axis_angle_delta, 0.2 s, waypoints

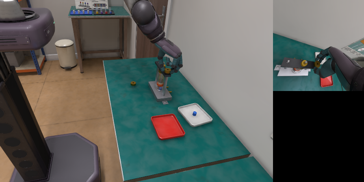R 587 -116 154, 0 0 -100, 92 -39 0, 21, tips 15 29 124, 24 64 125, 7 65 124, -10 41 64, -21 39 58. Base. Camera 306 -677 485, 21 78 -59, 97 -23 5

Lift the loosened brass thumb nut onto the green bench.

position: 0.0 0.0 -0.1; rotation: 0.00 0.00 1.00 28.5; gripper: 0.6; thumb: 0.0 0.8 -0.2; index: -0.1 -0.5 -0.1; middle: 0.0 -0.4 -0.1; ring: 0.0 0.0 -0.3; little: 0.1 0.0 -0.2
base: 0.0 0.0 0.0
